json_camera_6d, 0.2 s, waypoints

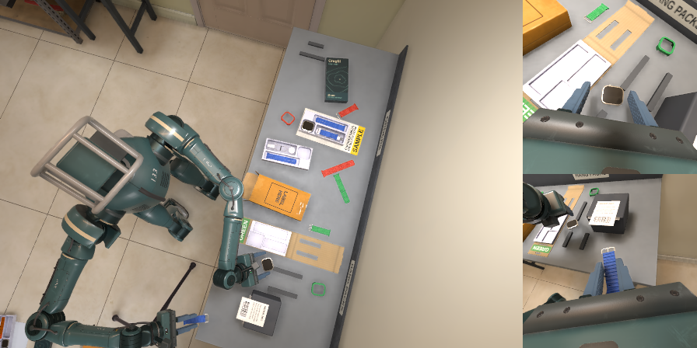R -242 521 1030, 76 5 64, 10 98 -19, 23. L 12 349 1134, 65 -1 76, 21 96 -16, 67. Base. Camera 1243, 0 -18 -98
{"right": {"position": [-0.242, 0.521, 1.030], "rotation": [0.638, -0.203, -0.742, 0.096, 0.978, -0.185], "gripper": 0.023}, "left": {"position": [0.012, 0.349, 1.134], "rotation": [0.728, -0.264, -0.633, 0.207, 0.964, -0.164], "gripper": 0.067}, "base": [0.000, 0.000, 0.000]}

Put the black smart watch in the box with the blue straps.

{"right": {"position": [-0.257, 0.531, 1.021], "rotation": [0.640, -0.099, -0.762, -0.069, 0.980, -0.186], "gripper": 0.019}, "left": {"position": [0.007, 0.365, 1.142], "rotation": [0.732, -0.298, -0.612, 0.249, 0.954, -0.167], "gripper": 0.067}, "base": [0.000, 0.000, 0.000]}
